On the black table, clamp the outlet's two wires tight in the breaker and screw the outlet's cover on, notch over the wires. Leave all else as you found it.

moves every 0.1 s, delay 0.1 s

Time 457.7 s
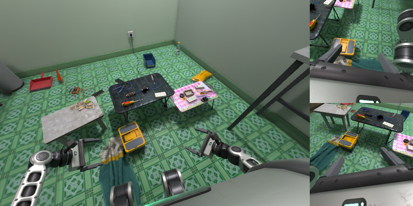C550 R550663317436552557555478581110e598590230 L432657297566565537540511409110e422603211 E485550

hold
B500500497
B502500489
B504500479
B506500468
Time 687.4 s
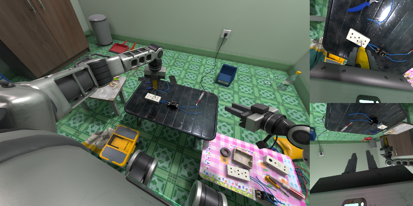C551 R577596324464546581409500459028e603581209 L500620380500600500599500489027e453555325 E526551

L500490500500476500500
L500494500500461500500
L500498500499450500500
L500500500499445500500e502500500
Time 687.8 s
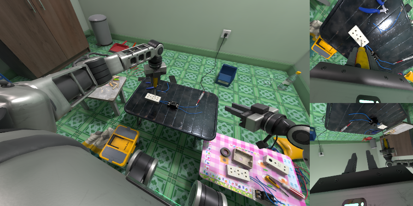C551 R577596324464546581409500459028e603581209 L500616380500600500594500534027e453554325 E526551

L500500500500444500500
L500499500500444500500
L500500500500444500500
L501500500500444501500
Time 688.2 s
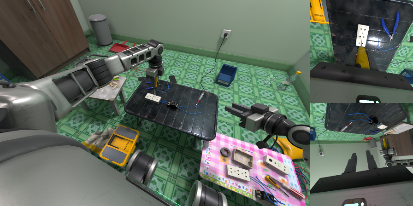C551 R577595324464546581409500459028e603581209 L500616380501600500536500593027e453555325 E526551

L500500500500444501500
L500500500500444500500
L500500500500444500500
L500500500500444500500e501502499
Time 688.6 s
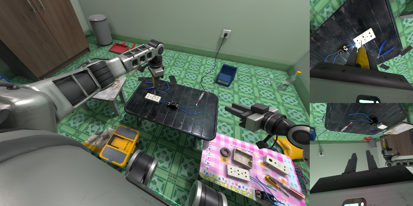C551 R577595324464546581409500459028e603581209 L500616380500600500462500593027e455557324 E526551

L500500500500444500500
L500499500500444500500
L500500500500444500500
L500500500500444500500
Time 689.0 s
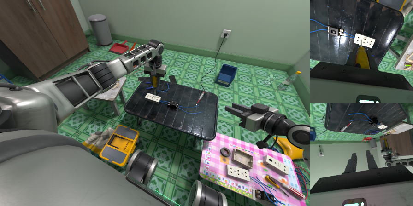C551 R577595324464546581409500459028e603581209 L500616380500600500402500521027e455559323 E526551

L500500500500444500500
L500500500501444500500
L500500500500444500500e502503498
L500501500500445500500
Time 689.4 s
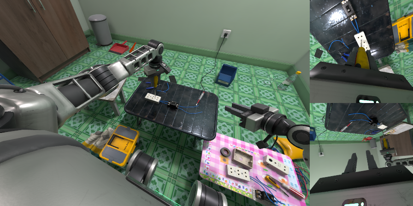C551 R577595324464546581409500459028e603581209 L500616380500600500420500440027e457561322 E526551

L500501500500446500500
L500502500500456500500
L500501500500469500500
L500500500500483500500
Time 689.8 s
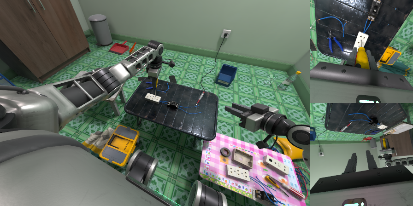C551 R577596324464546581409500459028e603581209 L500617380500600500480500402027e458563321 E526551

L500500500
hold
hold
hold
hold
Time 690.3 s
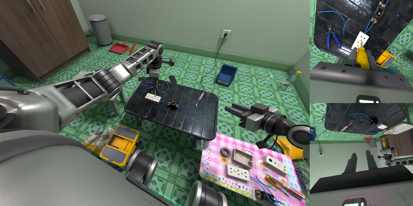C551 R577596324464546581409500459028e603581209 L500617380500600500489500401027e459563321 E526551

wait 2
L499503500500498500500
L499506500
L500506500500499500500
L500504501
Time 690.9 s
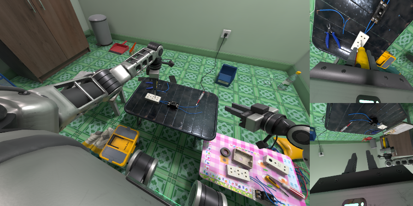C551 R577596324464546581409500459028e603581209 L499619380500600500491500400027e459564320 E526551

L500503501
L500502500
hold
L500501500
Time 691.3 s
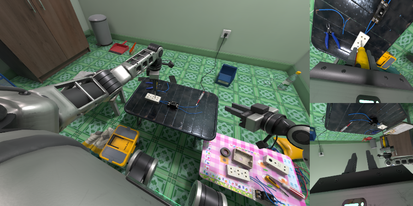C551 R577596324464546581409500459028e603581209 L499620380500600500491500400027e459564320 E526551

L500501500
L500501499
hold
hold
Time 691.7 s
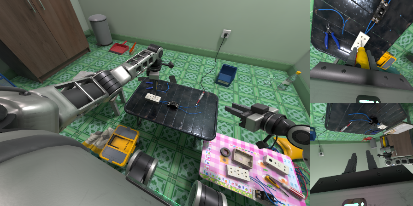C551 R577596324464546581409500459028e603581209 L499621380500600500491500400027e459564320 E526551

hold
L499502500500514500500
L499504499500530500500
L500504499500543500500e495496503
L500505499500553500500
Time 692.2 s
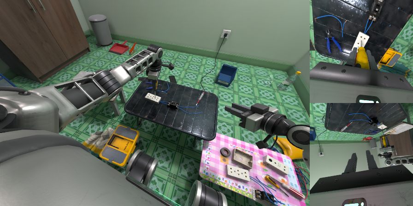C551 R577595324464546581409500459028e603581209 L499621380500600500470501405027e459564320 E526551

L499505499500557500500
L500505498500557500500
L500505498500557501500
L500505499499558501500
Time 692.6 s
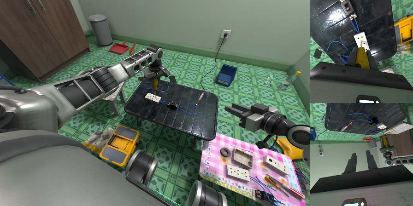C551 R577596324464546581409500459028e603581209 L499621380501600501409501458027e457562322 E526551

L499505499499558500500
L499505498500557500500
L499505498500557500500
L499505498499558501500
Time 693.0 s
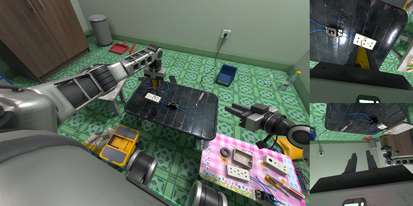C551 R577595324464546581409500459028e603581209 L500621380501600501409501542027e456561322 E526551

L499505498499558501500e499494503
L499505498500557501500e498494503
L499505498499557500500
L499505498499557500500
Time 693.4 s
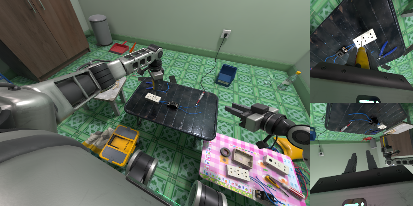C551 R577595325464546581409500459028e603581209 L500621380501600501474500597027e455558324 E526551

L499505498500557501500
L499505498500558501500
L498505499499558500500
L498505499499557500500
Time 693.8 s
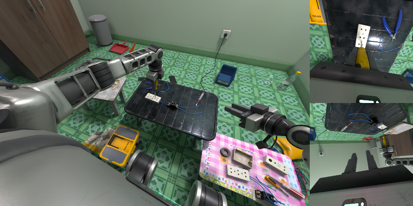C551 R577596324464546581409500459028e602581209 L500621380501600500557499582027e455557324 E526551

L499505499500557500500
L499505498500556501500
L499505499500545501500
L498505499500530500500
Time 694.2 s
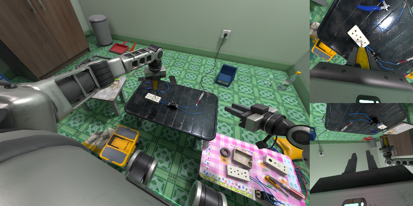C551 R577596324464546581409500459028e602581209 L500621380500600500599500510027e455556325 E526551

L498505499500516500500
hold
hold
L499502500499495501500
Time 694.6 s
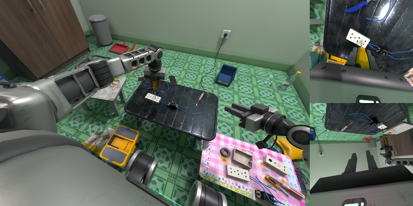C551 R577596324464546581409500459028e602581209 L499621380501600500598499481027e454556325 E526551

L500500501499491501500
L500496500500494501500
L500492500501496500500
L500490500500489500500e495494502
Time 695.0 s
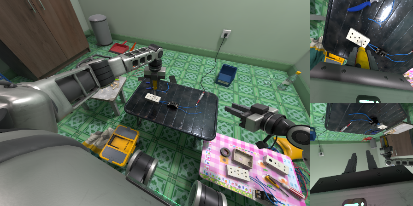C551 R577596324464547581409500459028e602581209 L499621380500600499599500489027e455555325 E526551

L501490500500478500500
L500493500500464500500
L500498500500454500500
L500500500500450500500
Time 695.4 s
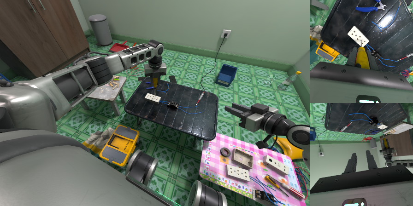C551 R577596324464546581409500459028e602581209 L500617380500600500599500514027e453554325 E526551

L500500500500449500500
L500500500500448500500
L501500500499448500500
L501500500499449500500e502500500
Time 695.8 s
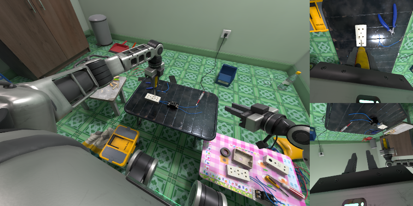C551 R577596324464546581409500459028e603581209 L499617380501600500553500585027e453556325 E526551

L500500500500449501500
L500499501500449501500
L501500500500449500500
L500500500500449500500
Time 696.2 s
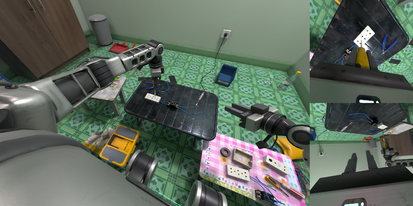C551 R577596324464547581409500459028e603581209 L500617380500600500478500597027e455557324 E526551

L500500500500449500500
L500501500500448500500
L500502500500450500500
L500501500500460500500
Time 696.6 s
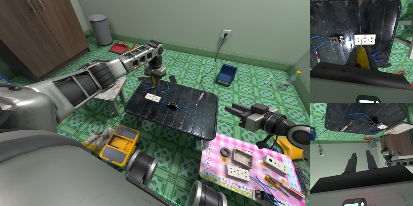C551 R577596324464546581409500459028e603581209 L500617380501600500415500553027e455559323 E526551

L500501500500471501500
L500500500500484500500
hold
hold
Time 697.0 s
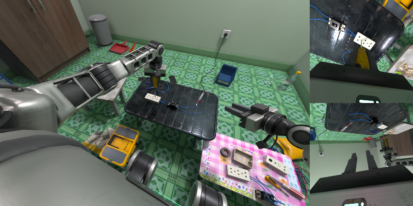C551 R577596324464546581409500459028e603581209 L500617380500600500401500511027e456560323 E526551

L500500500
hold
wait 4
L499503500500499500500
L499506500500498500500
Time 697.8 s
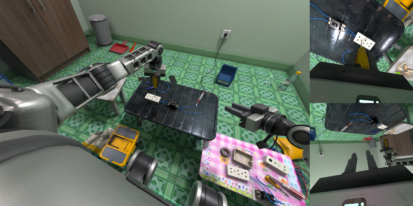C551 R577596324464546581409500459028e603581209 L500617380500600500400500509027e456560322 E526551

L500506500
L500504500
L500503500
L500502500
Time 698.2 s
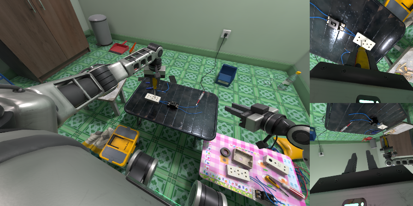C551 R577596324464546581409500459028e603581209 L499620380500600500400500508027e456561322 E526551

L500501500
L500501499
L500502499
hold
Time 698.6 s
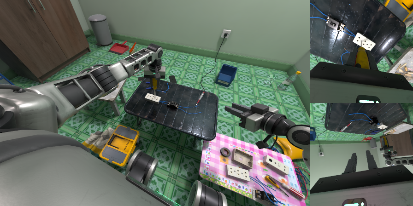C551 R577596324464546581409500459028e603581209 L499621380500600500400500508027e456561322 E526551

hold
hold
L500502499500512500500
L499504498500525500500e496498501
L499504499500536500500e496496502
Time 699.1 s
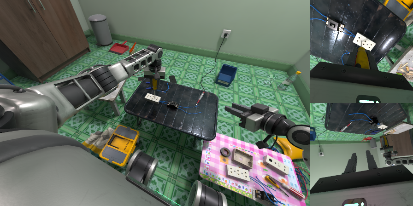C551 R577596324464546581409500459028e602581209 L499621380501600500401500515027e456561322 E526551

L499505499500544501500
L499507498500548501500
L498510497500548500500
L497513496500548500500
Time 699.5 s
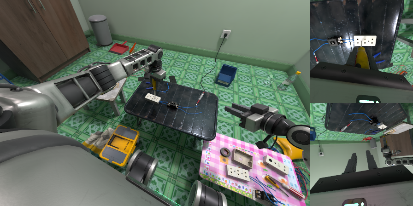C551 R577596324464546581409500459028e602581209 L499621380501600501429500570027e455560323 E526551

L497516495500547501500
L496519494499542501500
L496521493499536501500
L495524492498529501500
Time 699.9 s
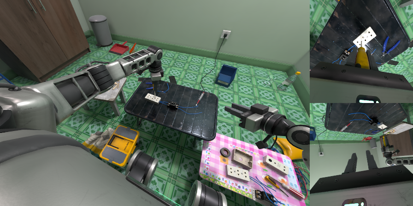C551 R577596325464546581409500459028e602581209 L499621380501600502489498599027e453560323 E526551

L495527492498523501500
L495527492497518501500
L495527492497514502500
L495527493497512502500
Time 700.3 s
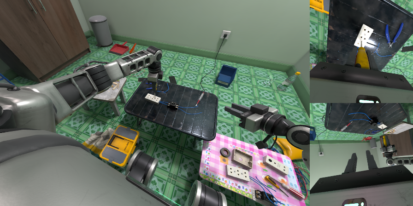C550 R580597323465546582408500461028e604583208 L503623380502600503527497596027e455561324 E526551

L495527493497511501500
L495527493497509501500
L496527493497507502500
L496527493497505502500
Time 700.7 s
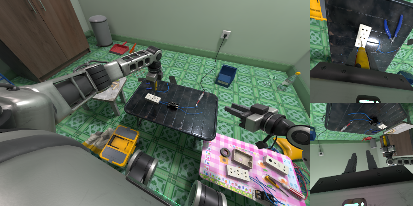C550 R577596325464546581409500459028e602581210 L499621380502600503540497592027e452559324 E526551

hold
hold
L495527492497497501500
L495526493497493501500
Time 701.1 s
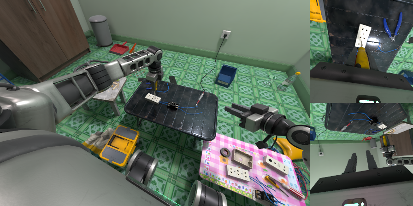C550 R577595325464546581409500459028e602581210 L499621380502600503543497590027e452559324 E526551

L496520495497493501500
L497514498497493501500
L498508500497493501500
L499503502498493501500
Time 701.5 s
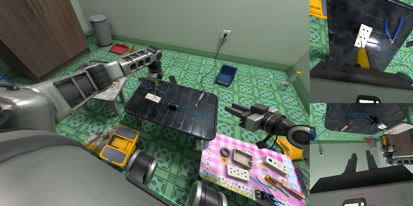C551 R577596325464546581409500459028e602581209 L499621380502600502533497594027e452559324 E526551

L499501502499491501500e505495503
L499500502499490501500
L499499501500493501500
L501498500500496500500
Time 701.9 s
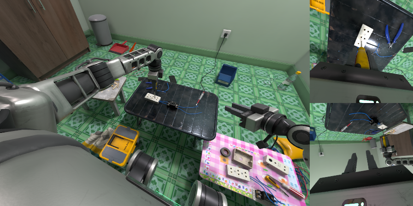C551 R577595324464546581409500459028e603581209 L499621380501600500521500598027e454557324 E526551

L500496500
L500494500
L500493500
L500495500
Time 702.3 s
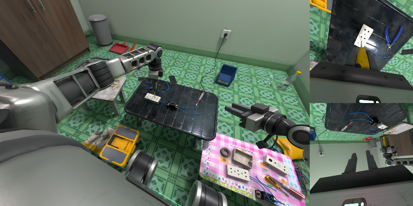C551 R577595324464546581409500459028e603581209 L499620380501600500518500598027e454557324 E526551

hold
L500499500
hold
hold
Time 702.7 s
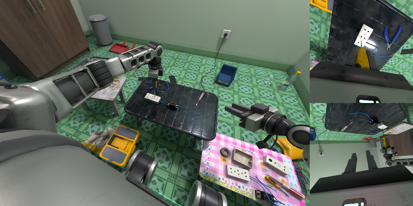C551 R577596324464546581409500459028e603581209 L499618380501600500518500598027e453557324 E526551

hold
R497500498501498501500 L501490499
R494500496501496501500 L503481495499498499500
R492501494502495501500 L511479480495490498500
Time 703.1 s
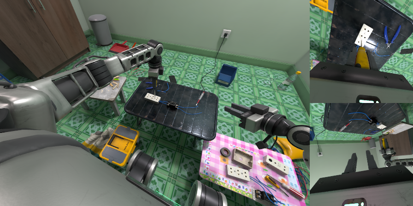C551 R576596324462546580410499457028e603581209 L500615380501600500517500598027e453556324 E526551

R488501492503493502500 L520483464490483497500
R485501490503491503500 L527485455487479495500
R483501488504489503500 L529487452486477495500
R481502486504487504500 L529488451486477495500
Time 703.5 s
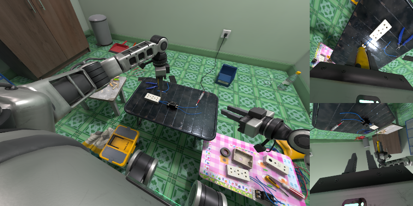C551 R570596320451541577415499447028e603581206 L509607364509599487491514599027e450558324 E526551

R480501485505487504500 L530487450486477494500e496515492
R480501484505487504500 L530487451486476494500
R480501484505486504500 L530487452486476495500
R481500486505487504500 L530486452486477494500
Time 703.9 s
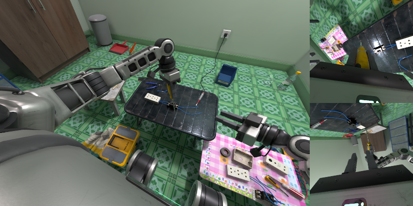C551 R562597313434532568428498431028e601583204 L522602342525593473460535584027e449565320 E526551

R483500488504489503500 L530486453486477494500
R486501489503491502500 L528487455487478495500
R488501491503492502500 L526488460488480496500
R492501493502494502500 L520491470491484496500
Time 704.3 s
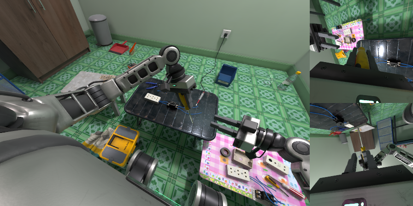C551 R555597308422525558440500420028e598585203 L535596322542584467439554558027e450574314 E526551

R495501495501496501500 L513494480494489497500
R497500498 L506497491496495499500
hold
L500500500
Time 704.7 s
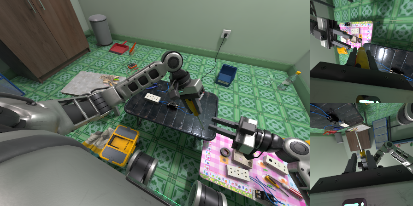C551 R552597306419523554444500417028e597586204 L540593315550580466433560544027e451578310 E526551

hold
B500500501
B500500508
B500500522
B500500537
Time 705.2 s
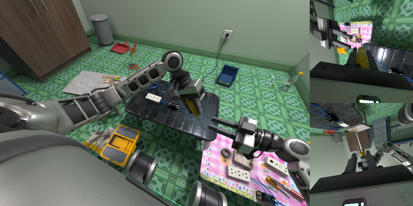C551 R552597306419523554445500417028e597586204 L539593315550580467433560544027e451578310 E526551

L499500500 B500500550
R499500500 B500500560
L499500500 B500500567
B500500569
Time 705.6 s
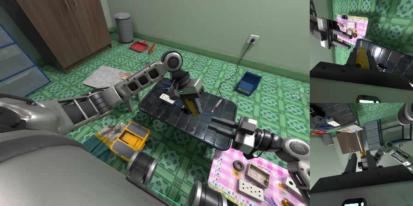C551 R550597308419523553445500416028e595586203 L538593316550580467433560544027e451578312 E526551

B500500567
B500500562
B500500554
B500500542
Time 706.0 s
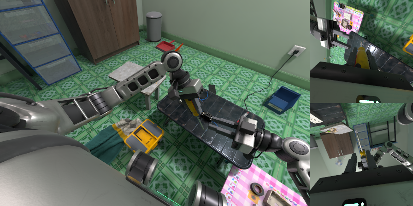C551 R550598309418523553445500416028e595587206 L537594318550580467433560544027e450579313 E526551

B500500528
R501500500 L501500500 B500500513
hold
hold
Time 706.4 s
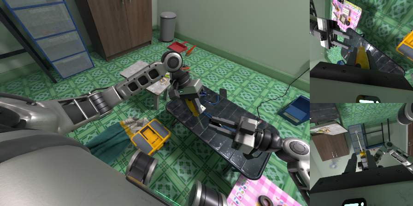C550 R555593308420523555444500417028e598582206 L542589317549580466434560545027e453574313 E526551

hold
hold
R495502504
R488503508
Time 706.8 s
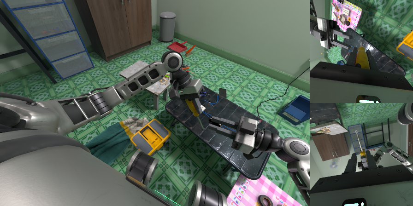C550 R555593308420523555444500417028e598582206 L542589317549580466434560545027e453574313 E526551

R483504511
R482506512
R484505510
R489503507500501501500
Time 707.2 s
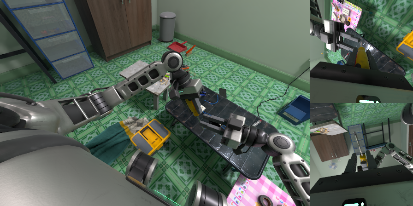C550 R547595313420523555444500417028e595585210 L542589317549580466434560545027e453574313 E526551

R494502504
hold
hold
R501500499500500500472
